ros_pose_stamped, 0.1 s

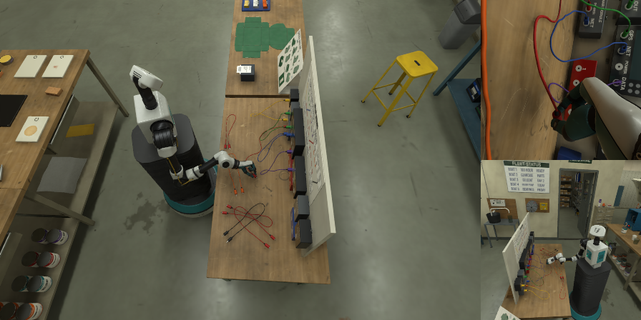R 465 -378 56, 35 -68 -64, 89 46 0, 3, tips 15 33 124, 16 58 125, 7 44 64, -10 41 57, -21 41 52. Base. Camera 251 -1034 1562, 10 46 -88, 96 -29 -5
pose: {position: {x: 0.4645, y: -0.3785, z: 0.0561}, orientation: {x: 0.472, y: 0.773, z: -0.220, w: 0.362}}
gripper: {position: 0.0028}
thumb: {thumb_x: 0.0153, thumb_y: 0.0331, thumb_z: 0.1240}
index: {index_x: 0.0159, index_y: 0.0579, index_z: 0.1253}
middle: {middle_x: 0.0067, middle_y: 0.0438, middle_z: 0.0636}
ring: {ring_x: -0.0096, ring_y: 0.0407, ring_z: 0.0573}
little: {little_x: -0.0215, little_y: 0.0410, little_z: 0.0518}
base: {forward: 0.0000, left: 0.0000, turn_left: 0.000}

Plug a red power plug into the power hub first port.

pose: {position: {x: 0.5042, y: -0.3551, z: 0.0950}, orientation: {x: 0.385, y: 0.817, z: -0.179, w: 0.390}}
gripper: {position: 0.0000}
thumb: {thumb_x: 0.0200, thumb_y: 0.0675, thumb_z: 0.1076}
index: {index_x: 0.0227, index_y: 0.0249, index_z: 0.1074}
middle: {middle_x: 0.0066, middle_y: 0.0442, middle_z: 0.0630}
ring: {ring_x: -0.0101, ring_y: 0.0412, ring_z: 0.0569}
little: {little_x: -0.0212, little_y: 0.0410, little_z: 0.0516}
base: {forward: -0.0001, left: 0.0000, turn_left: 0.000}
